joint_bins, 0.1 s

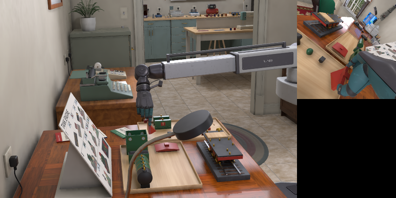R joints 6 86 323 36 -87 -91, 837 20 84, 0 0 -100, 12 99 0, 30, tips 15 11 122, 15 80 123, 7 32 77, -8 29 69, -17 30 60. Torso joints 586. Base. Camera 1209 1696 659, -21 -94 -26, -97 23 -3

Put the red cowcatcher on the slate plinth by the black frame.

128 128 128 128 128 128 42 128 128 128 128 128 128 128 128 127 128 128 127 129 129 127 128 128 128 128
